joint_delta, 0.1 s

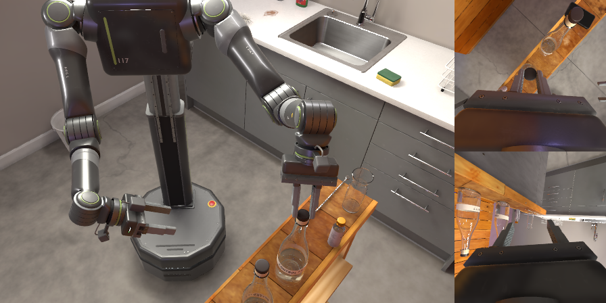R joints 50 -5 49 63 -87 -95, 615 90 113, -13 88 -46, -95 -25 -20, 70. L joints 58 37 66 -144 101 -7, 715 405 275, 42 -5 -90, -13 -99 0, 25. Torso joints 916. Camera 1189 222 937, -71 3 -71, 3 100 0

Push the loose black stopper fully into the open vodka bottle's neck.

R508501483503505494500 L495493480494486491475
